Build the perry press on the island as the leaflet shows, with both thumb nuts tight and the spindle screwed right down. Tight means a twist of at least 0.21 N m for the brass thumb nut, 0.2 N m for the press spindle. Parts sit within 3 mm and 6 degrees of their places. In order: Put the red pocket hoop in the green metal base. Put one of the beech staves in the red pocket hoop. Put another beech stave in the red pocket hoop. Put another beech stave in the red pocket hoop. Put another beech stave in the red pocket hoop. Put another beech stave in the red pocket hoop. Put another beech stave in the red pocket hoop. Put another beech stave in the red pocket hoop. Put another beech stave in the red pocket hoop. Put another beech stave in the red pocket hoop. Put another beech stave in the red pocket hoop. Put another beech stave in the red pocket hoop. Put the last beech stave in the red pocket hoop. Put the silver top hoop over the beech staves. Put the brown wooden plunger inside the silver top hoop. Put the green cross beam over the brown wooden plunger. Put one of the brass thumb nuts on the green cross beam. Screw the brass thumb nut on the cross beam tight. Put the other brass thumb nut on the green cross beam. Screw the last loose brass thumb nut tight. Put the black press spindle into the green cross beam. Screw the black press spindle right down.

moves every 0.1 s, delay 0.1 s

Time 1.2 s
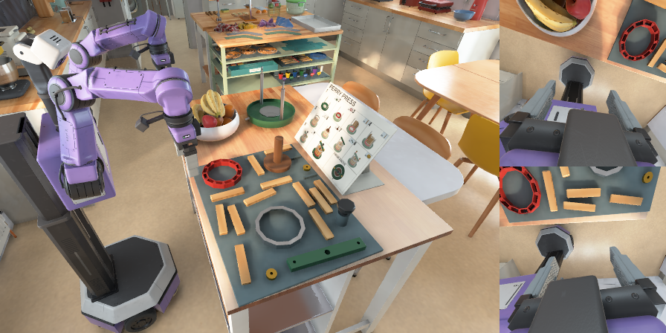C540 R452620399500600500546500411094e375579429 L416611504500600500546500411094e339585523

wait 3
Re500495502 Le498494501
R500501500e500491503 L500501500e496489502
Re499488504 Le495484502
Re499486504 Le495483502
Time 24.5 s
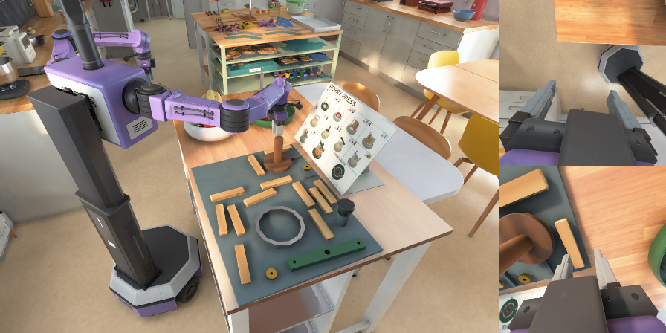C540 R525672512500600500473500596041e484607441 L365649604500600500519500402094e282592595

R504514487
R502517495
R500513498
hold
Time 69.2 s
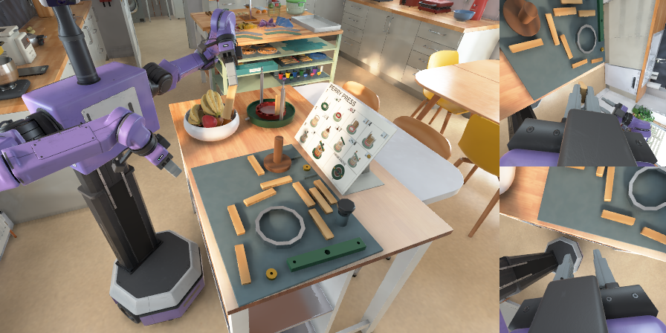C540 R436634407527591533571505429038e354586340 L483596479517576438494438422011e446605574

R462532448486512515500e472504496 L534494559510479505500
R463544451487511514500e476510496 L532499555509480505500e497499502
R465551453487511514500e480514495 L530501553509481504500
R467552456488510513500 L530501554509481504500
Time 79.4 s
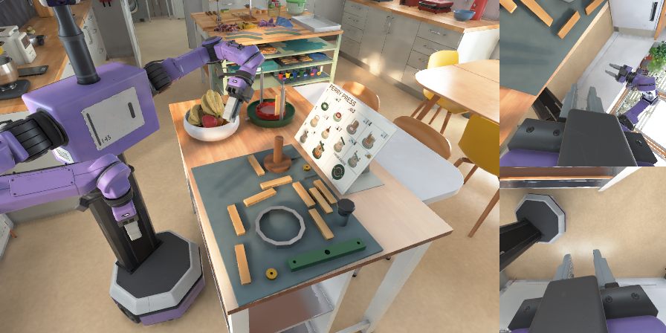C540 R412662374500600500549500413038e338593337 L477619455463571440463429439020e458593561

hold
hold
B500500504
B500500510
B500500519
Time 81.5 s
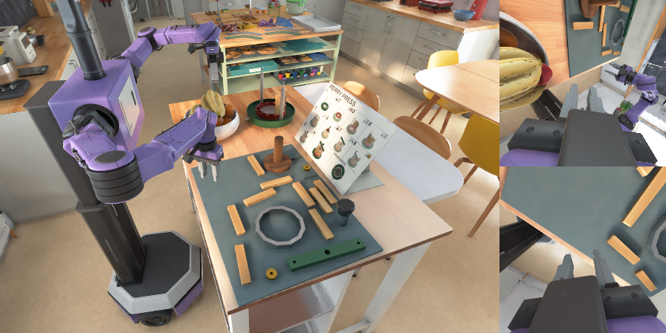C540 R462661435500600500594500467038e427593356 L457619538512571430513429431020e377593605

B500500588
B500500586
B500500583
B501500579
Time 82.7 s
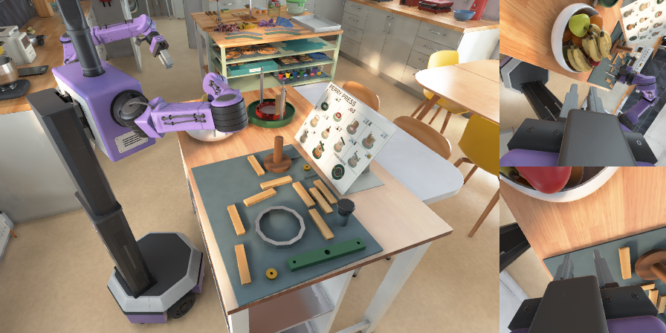C540 R463661503500600500596500529038e483593423 L398619584551571451551429451020e290593588

B500499526
B500499518
R500500498 L501500499 B501499510
hold
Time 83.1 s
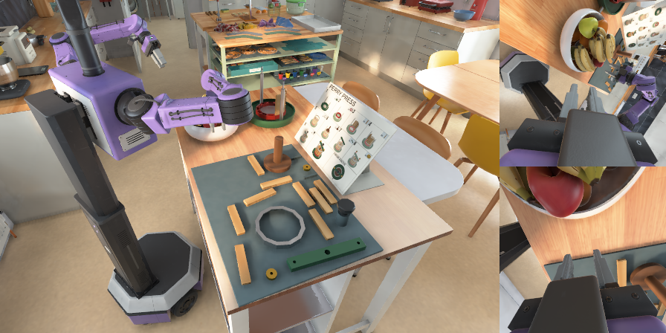C540 R461661509500600500594500534038e485593429 L391619586554571454554429454020e284593585

hold
R501500500
hold
hold
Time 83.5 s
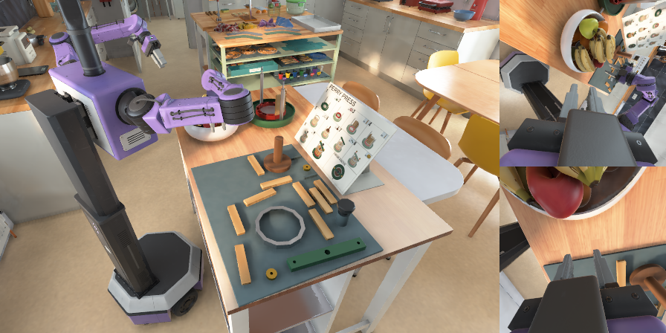C540 R461662509500600500594500534038e486593430 L392619586554571454554429454020e284593585

R505500495500500500496 B500500500
R513500488
R526500476
R537500466
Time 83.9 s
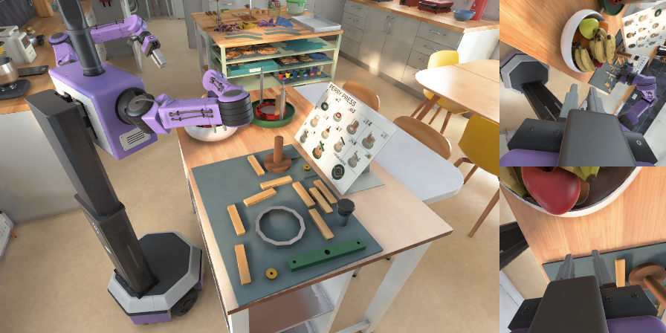C540 R463662507500600500594500534034e485593428 L392619586554571454554429455020e284593585

R545500458
R549500454
R551500453
R552500453
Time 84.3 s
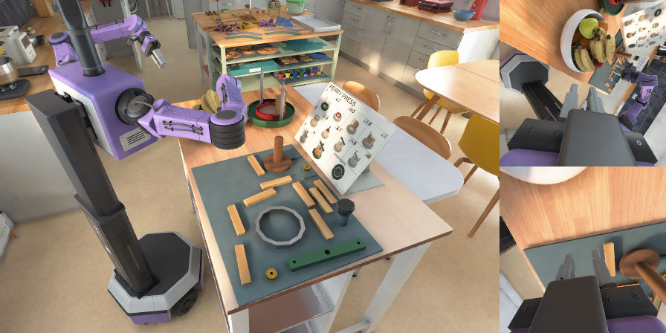C540 R478661494500600501594500534034e480600412 L392619586554571454554429454020e284593585

R552501453
R553501453
R553500452
R553500452
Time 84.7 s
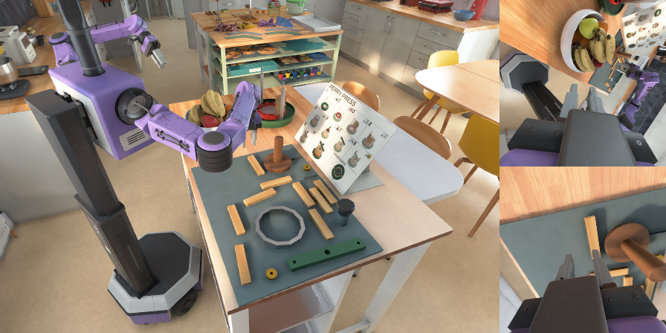C540 R495662478500600501594500534034e472609398 L392619586554571454554429455020e284593585

R553500452
R552500453
R552500453
R552500452
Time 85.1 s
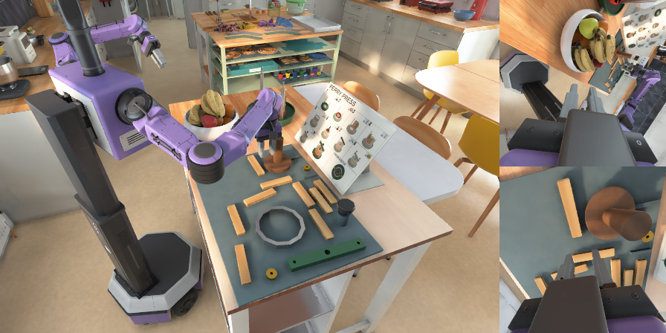C540 R513662462499600501594500534034e467614393 L392619586554571454554429454020e284593585

R553499452
R553499452
R553499453
R553500453499501499500
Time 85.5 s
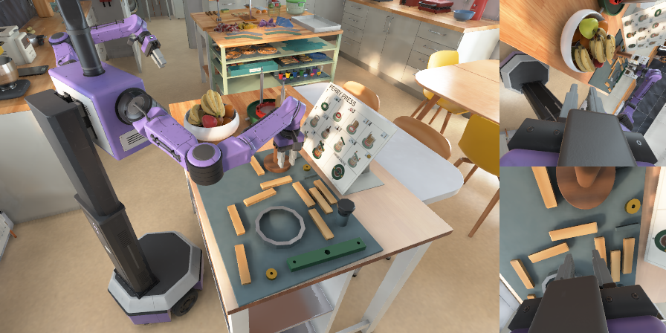C540 R530662446499600501594500534034e466615392 L392619586554571454554429454020e284593585

R553500453
R553500453
R553502453
R551508455
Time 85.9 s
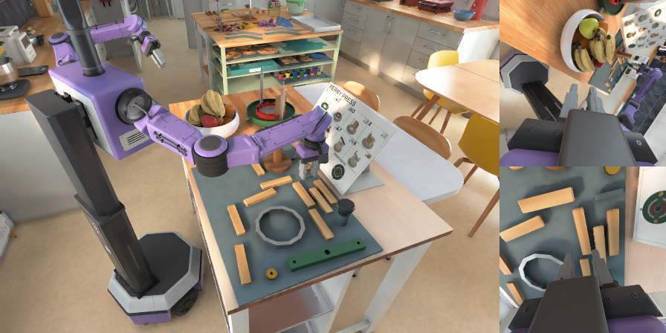C540 R548662431499600501594501534034e470611396 L392619586554571454554429454020e284593585

R543521461
R534533469
R522538480
R513534490
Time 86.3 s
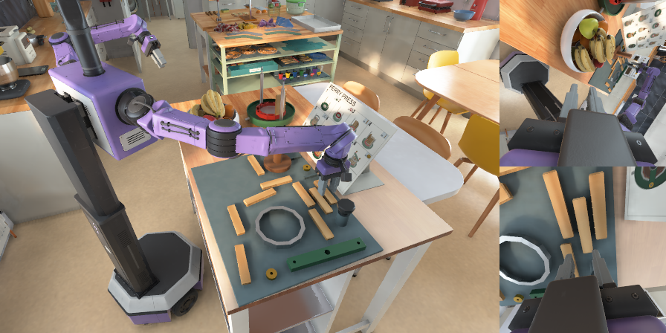C540 R561670418498600501594501534034e478604407 L392619586554571454554429454020e284593585

R506522497
R503511499
hold
hold
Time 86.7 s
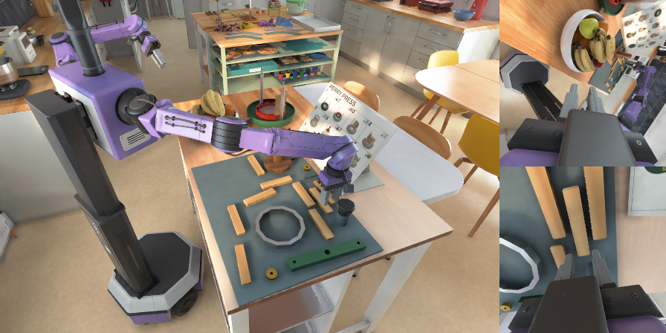C540 R563677417500600500594500534034e481605412 L392619586554571454554429454020e284593585

hold
R500505501500500500503
R500511500
R500521500
R500528500
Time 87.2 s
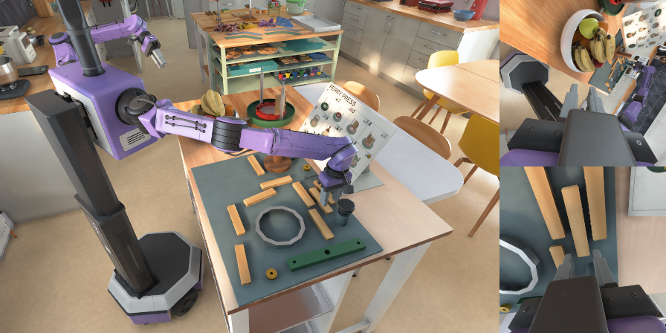C540 R563679417500600500594500533037e481605413 L392619586554571454554429454020e284593585

R500527500
R500522499
R500512500
R500506500
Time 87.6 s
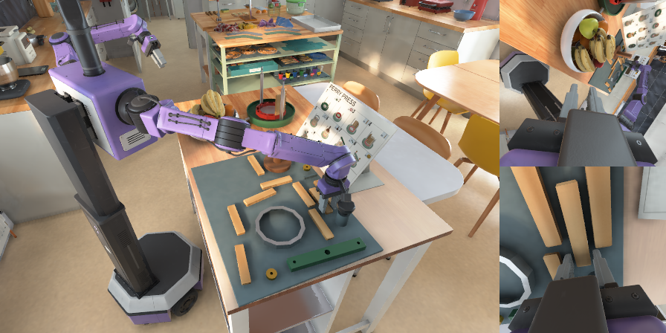C540 R563687417500600500594500533037e483607417 L392619586554571454554429454020e284593585

hold
hold
hold
R500499500500500499463
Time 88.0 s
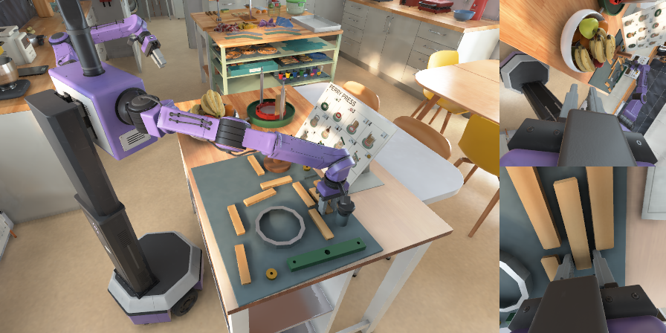C540 R563689417500600500594500533037e483608418 L392619586554571454554429454020e284593585

hold
hold
hold
R500500500
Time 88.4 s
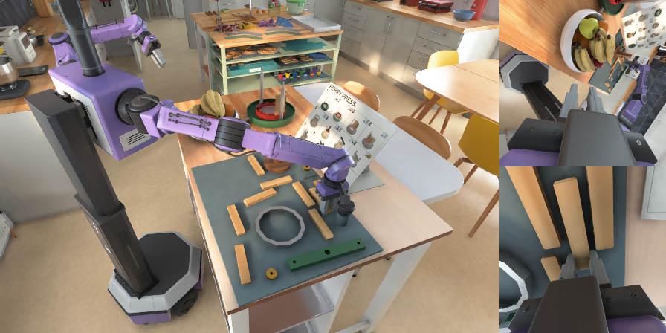C540 R563689417501600500594499533026e483608416 L392619586554571454554429454020e284593585

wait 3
R500492500 L502492503501498499514
R499482501 L505483507503496497500
R495465505501500501500 L510467514507492494500
R489451511502499502500 L514456519510488492500
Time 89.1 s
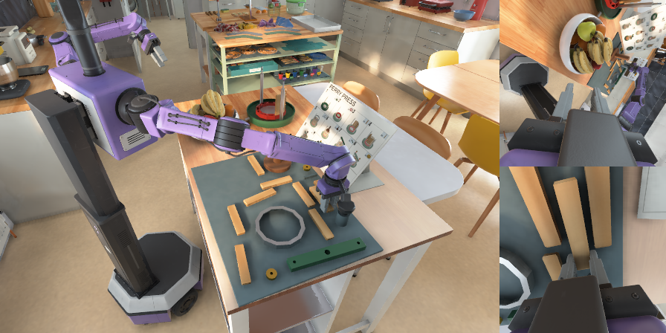C540 R563685417501600500594499533026e482607415 L393616587556571457554429455034e284593585

R481444521503498503500 L516455522511486491500
R474443530503497503500 L516464522511486491500
R469445536504497503500 L515479520509488492500
R466446539504497503500 L514492516508490493500
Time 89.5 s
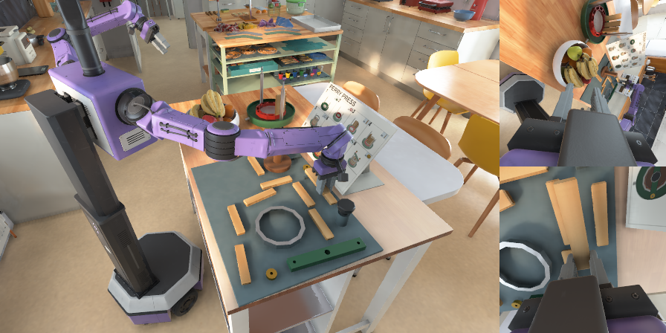C540 R556665426499600504593500536026e475606403 L399601595569568477554430454034e284589584

R465446540504496504500 L512502509506492495500
R464447541504496504500 L511507503504495496500
R464447541505496505500 L507507499
R464449541505496505500
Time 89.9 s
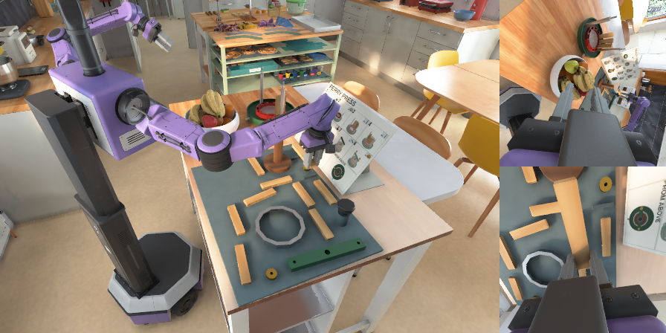C540 R546650438496600508592501539026e473609399 L402602597574566485554430454034e284589584

R462452544505496505500
R459458547505495505500
R456470551505495505500
R454482553506495505500 L500500500
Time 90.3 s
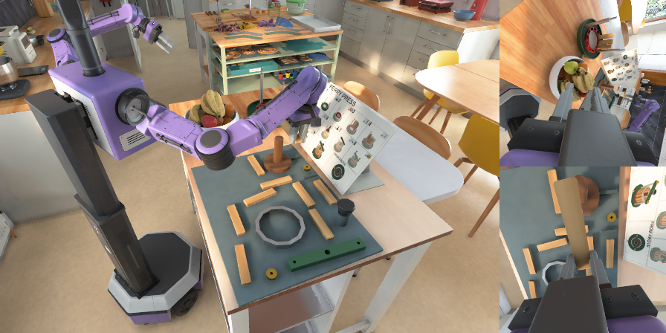C540 R533634452491599514590502543026e473607399 L403603597574566486554429454034e284589584

R453492555507495506500
R452497555507495506500
R452499555507495506500
R451500555507495505500
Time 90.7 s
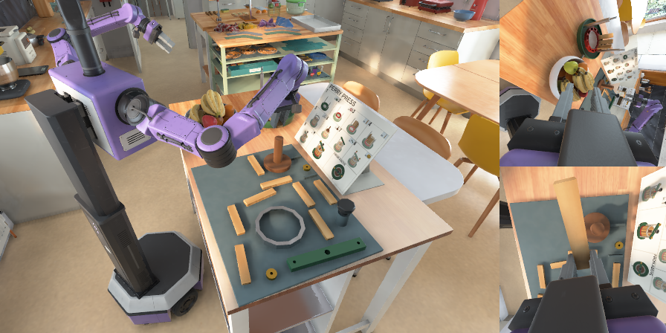C540 R518631470485597520587504548026e474606400 L403603597574566486554429454034e284589584

R451500555507495505500
R451500556507495505500
R452499556507495506500
R452500555507495506500
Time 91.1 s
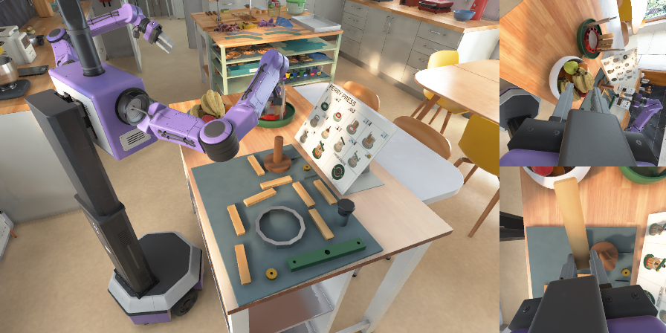C540 R502631488479594525584504554026e475603403 L403603597574566486554429454034e284589584

R452500555507495505500e512487521
R451500555507495505500e512487524
R451500555507495505500e512485527
R451499555507495505500e512483531
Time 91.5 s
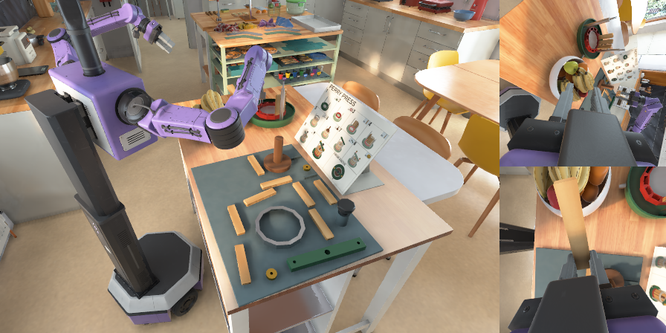C540 R486631507473591530581505559026e479598409 L403603597574566486554429454034e284589584

R452499555507495505500e511481534
R452499555507495505500e511484537
R452500555507496505500e509483540
R451500555507496505500e508485543
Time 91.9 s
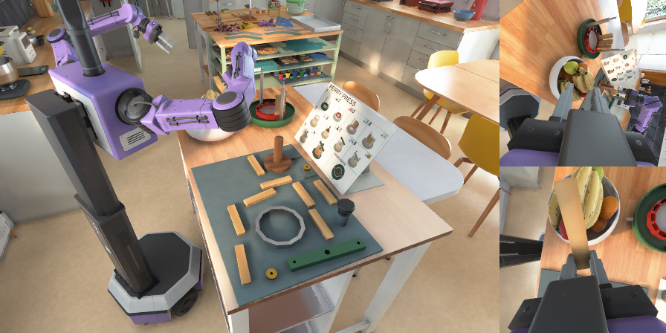C540 R471630525467587535577504563026e483592421 L403603597574566486554429454034e284589584

R451499555507496505500
R452499555508495505500
R452499555507495506500
R452499555507495506500
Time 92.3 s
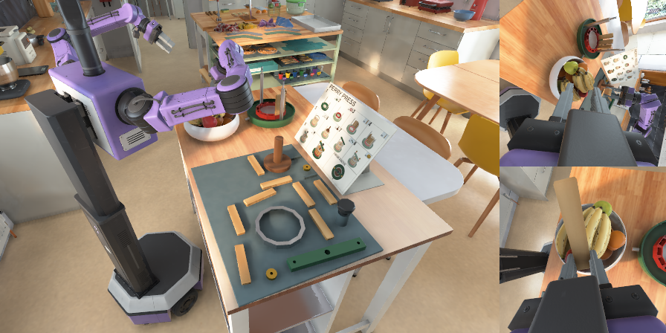C540 R455630543460583539574503568026e485586436 L403603597574566486554429454034e284589584

R452499555507496505500e497497553
R452499554508496505500e494501554
R451500554508496505500e492504554 L500500500
R452499553507495505500e488504554
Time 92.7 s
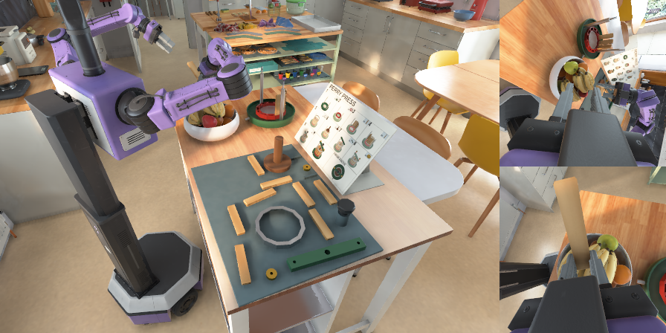C540 R439629561454578543570502572026e484584454 L403603597574566486554429454034e284589584

R455499550506496505500e486505551
R460499545506496504500
R471500532
R482500520503499502500
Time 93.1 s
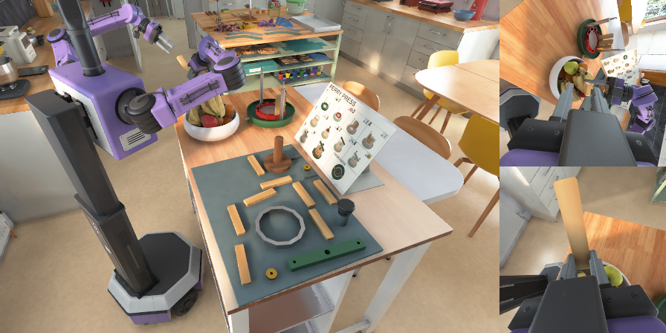C540 R425629577448573545566500575026e480585471 L403603597574566486554429454034e284589584

R492500509
hold
hold
hold
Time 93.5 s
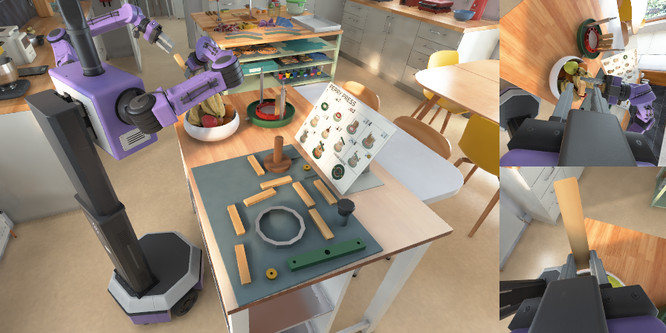C540 R422629581447571546565499576026e478586476 L403603597574566486554429454034e284589584

R499500500
hold
hold
L503503497
L507508494
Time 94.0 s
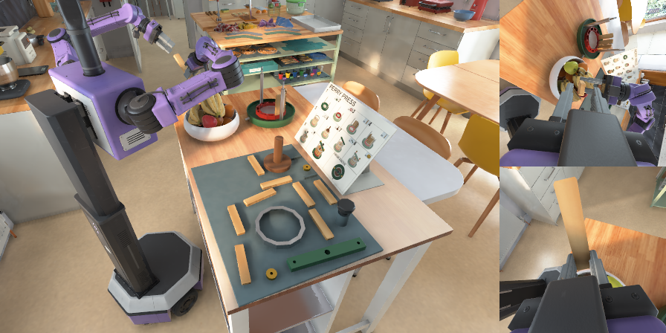C540 R422629581447571546565500576026e478586476 L403603597574566486554429454034e284589584

L512516489
L516521486
L515520487
L511515491
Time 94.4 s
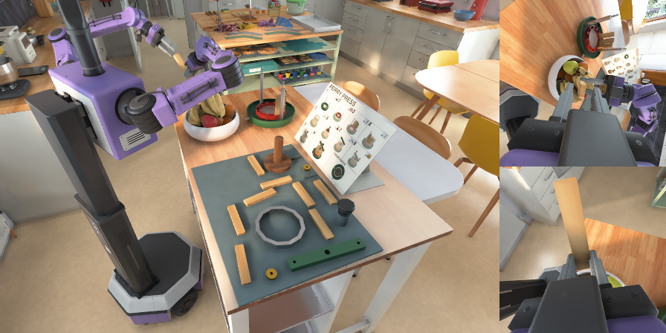C540 R422629581447571546565500576026e478586476 L406607594574566486554429454034e285589585

L506508495
hold
hold
hold
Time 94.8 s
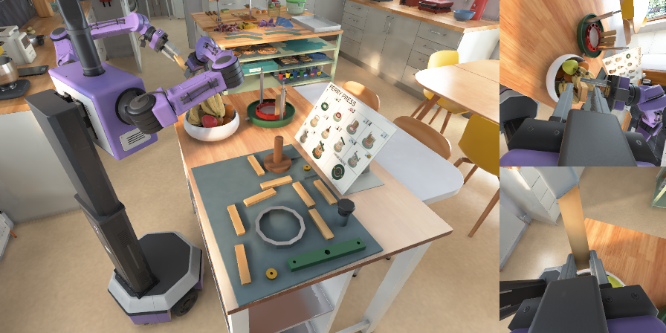C540 R422629581447571546565500576026e478586476 L409611592574566486554429454034e287588585

L500500500500500500466
hold
hold
hold
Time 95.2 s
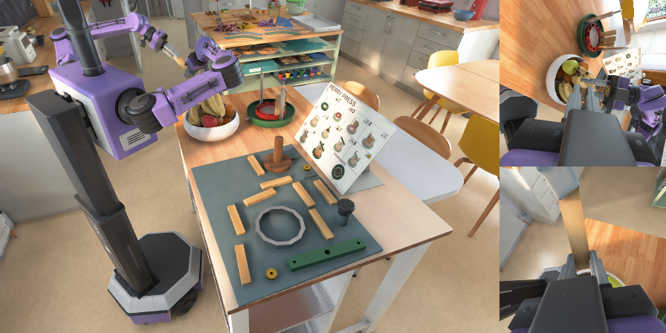C540 R422629581447571546565500576026e478586476 L409611592574566486554429454011e287588585

hold
hold
R500500500500500500514
R500500500500500500512
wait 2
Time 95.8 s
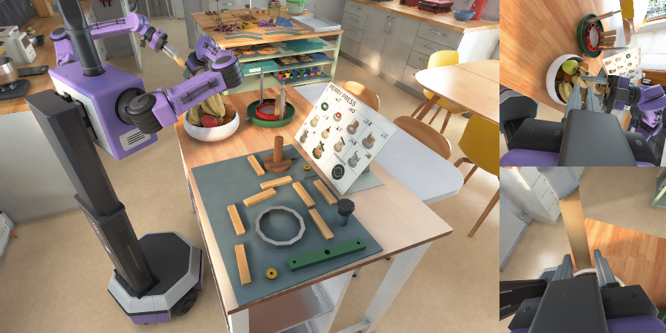C540 R422629581447571546565500576038e478586476 L409611592574566486554429454011e287588585

R501499499
R502498498
R507493494 L499499500
R515486486 L498498500501500501500
R526483477499501499500 L494496501503501502500
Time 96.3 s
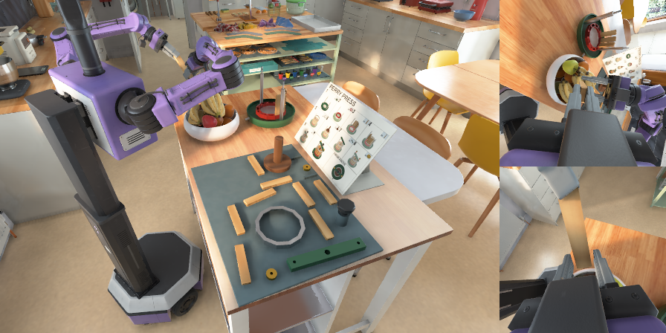C540 R423628580447571546565500576038e479585474 L409611592574566486554429454011e287588585

R535486467497502498500 L489494501507504505500
R543492459495504497500e513497458 L485495501511506508500
R547497454494504496500e513500453 L484497499514508511500
R550501451493505495503e511502452 L484501498516509513500
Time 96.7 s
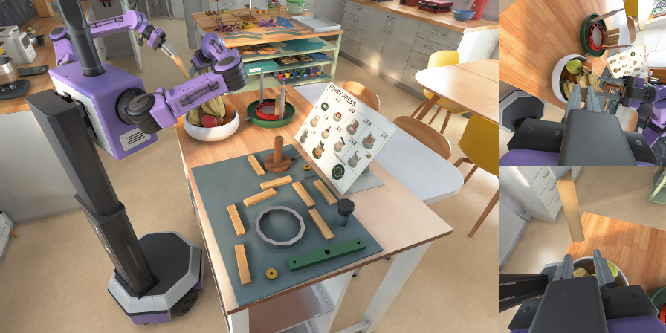C540 R432624571449573546567500574038e482583465 L406610593571570488555435448011e286588585

R552502450492505495500 L484502497517510514500
R552502450492505495500 L483503497517511515500e506490500
R552501450492505495500 L483503497517511515500e506491500
R552502450492505495500 L483510497518511515500e505494501
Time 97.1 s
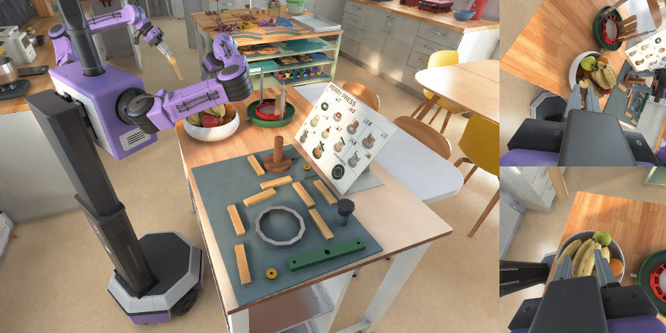C540 R449624555456579543572502570041e485584448 L401610592558581495557455431011e287584584

R552502450492505495500 L483521497518510514500
R552502450492505495500 L483536498518510514500
R552502449492505495500 L484550498517510514500
R552502449492505495500 L485552499514509512500
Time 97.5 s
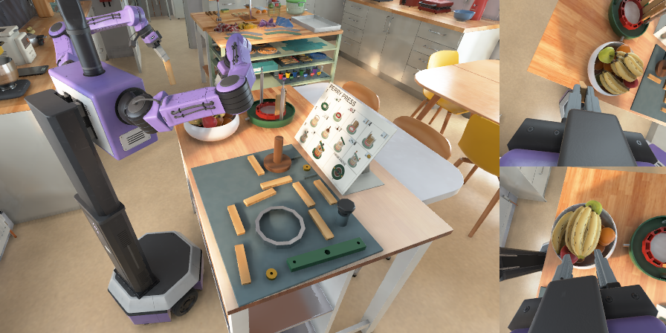C540 R467624538463584539576503565041e485586433 L395616591544590507553480417011e288583585

R552502450492505495500 L489544499511507509500
R552501450492505495500e495512474 L492529499507504506500
R553502450492505495500e495514476 L496515499
R553501449492505495500
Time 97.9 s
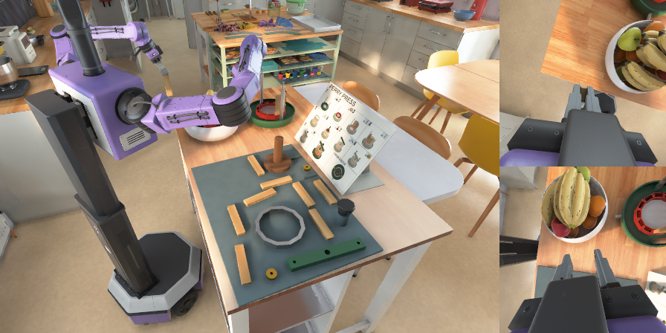C540 R484625522470589534580504560041e483589422 L391631591534593516546498411011e288586585

R553502449492505495500
R553501449492505495500
R552501449492506495500
R552501449492506495500
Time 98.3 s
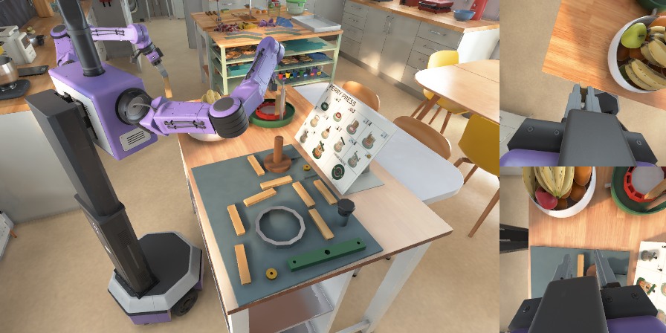C540 R502625505476593528583505555041e481593415 L390633591533593517546500411011e288586585

R552501449492506494500 L500500500
R553501449492505494500
R553501449491505494500
R552507449492505495500
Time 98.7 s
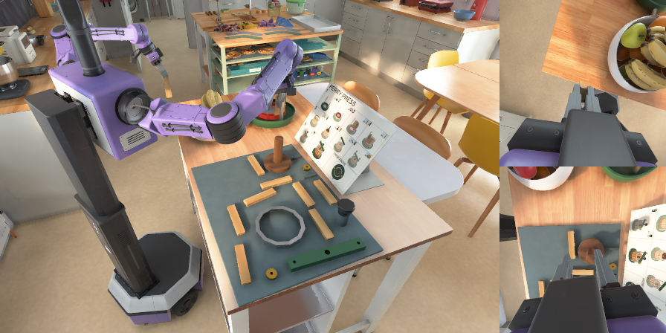C540 R519625488484596522587504549041e480595411 L390633591533593517546500411011e288586585

R551515449492505495500
R549527451492505495500
R546538455493505495500
R543546458493505495500
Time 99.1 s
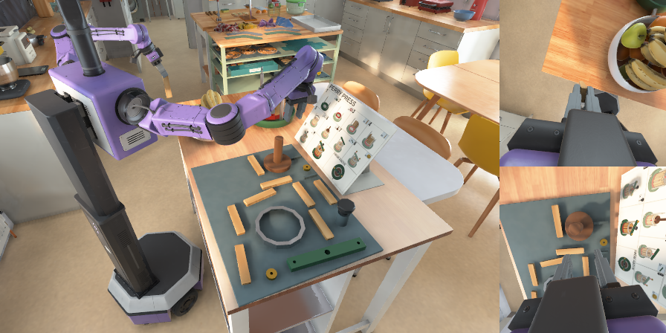C540 R536629471489598514590503544041e480596411 L390633591533593517546500411011e288586585

R540551460494504496500
R539552461494504496500
R539553461494504495500
R539554462494504495500
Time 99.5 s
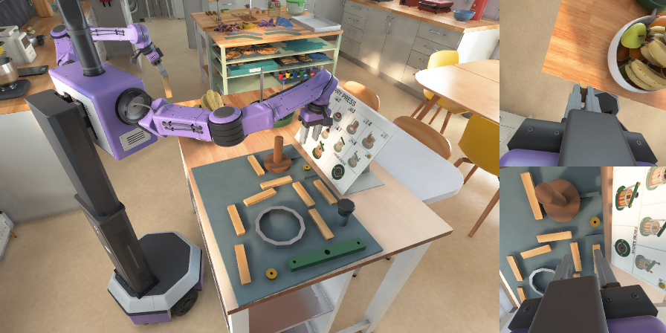C540 R549645458494599508592503539041e480598412 L391633591533593517546500411011e288586585

R537556463494504495500e510512519
R532557469495503496500e509513523
R523557477497502496500
R515548486498501497500
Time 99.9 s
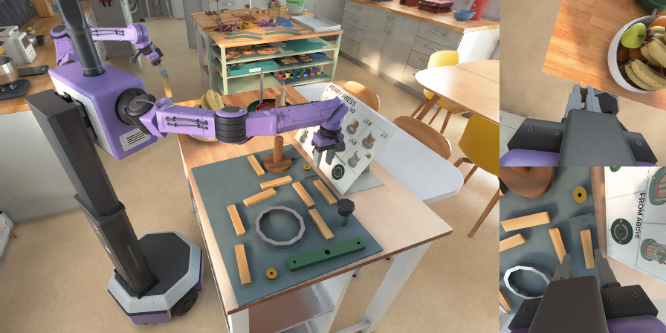C540 R562663446498600502594502535041e484601418 L390633591533593517546500411011e288586585

R508534492
R503519496
hold
hold
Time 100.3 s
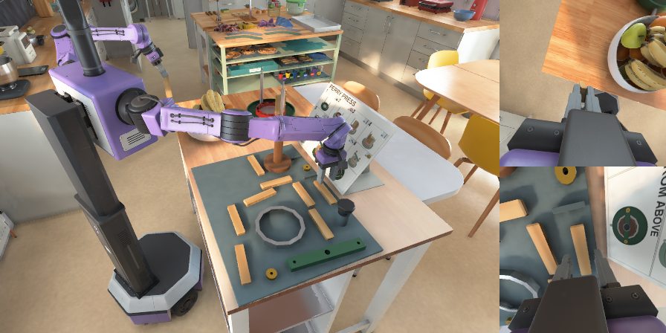C540 R565677442500600500594500534041e485605423 L391633591533593517546500411011e288586585

hold
hold
R499504499500501500500
R498508498
